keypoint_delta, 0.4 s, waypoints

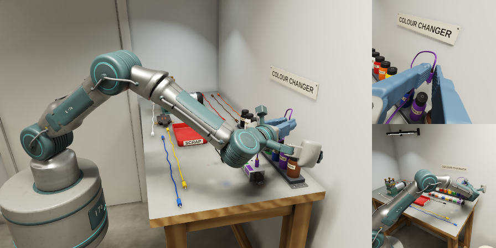R 304 332 750, 75 5 67, 67 -4 -74, 8. Base. Camera 506, -2 39 92, 100 4 0

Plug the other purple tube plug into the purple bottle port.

R504531504508493492496495504 B500500500
